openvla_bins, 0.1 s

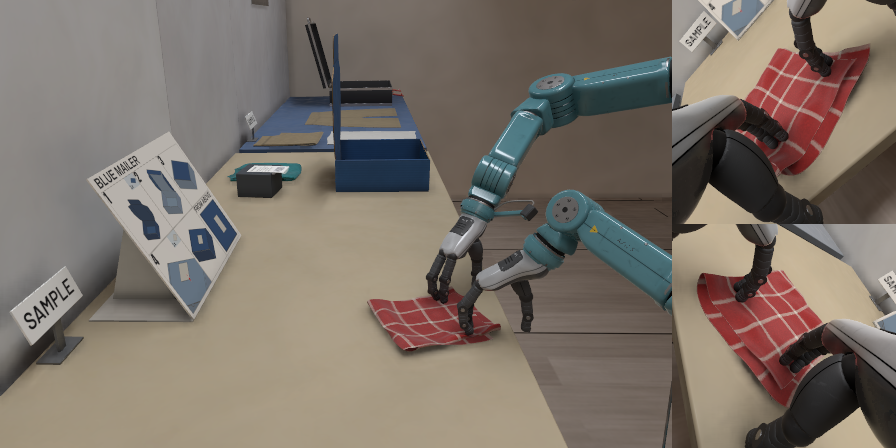R 233 122 1084, 5 94 33, -82 23 -53, 77, tips 15 1 124, 21 92 126, 4 94 125. L 270 168 956, 5 94 34, 100 -2 -10, 77, tips 15 -1 125, 21 -92 125, 4 -94 125. Base. Camera 503, -2 -94 -34

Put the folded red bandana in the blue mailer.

131 128 127 128 130 129 203 128 128 128 128 128 128 128 128 128 129 128 127 128 130 129 203 128 128 128 128 128 128 128 128 128 128 128 128
